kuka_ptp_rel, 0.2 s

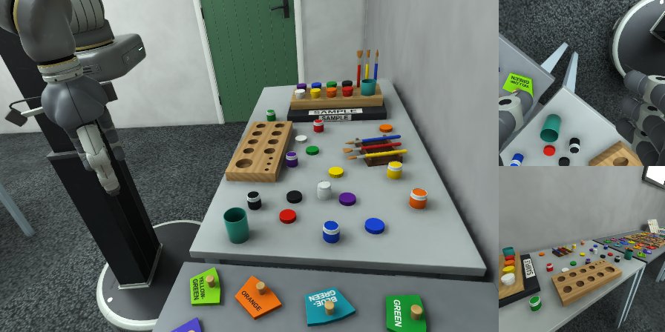R joints 47 32 -27 116 11 44 142, 227 -451 246, 0 0 -100, -47 88 0, 97, tips 0 -67 176, 30 53 178, 0 53 178, -30 53 178. Torso joints 918. Base. Camera 549 -961 530, -8 84 -53, 99 0 -14

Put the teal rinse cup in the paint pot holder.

PTP_REL {A1 -1.48, A2 2.99, A3 3.25, A4 -1.77, A5 0.99, A6 -2.27, A7 -2.80}
GRIP(76.0)
SET_thumb({thumb_x 0.0, thumb_y 6.5, thumb_z -0.5})
SET_index({index_x 0.0, index_y -7.4, index_z 0.0})
SET_middle({middle_x 0.0, middle_y -7.4, middle_z 0.0})
SET_ring({ring_x 0.0, ring_y -6.4, ring_z 0.0})
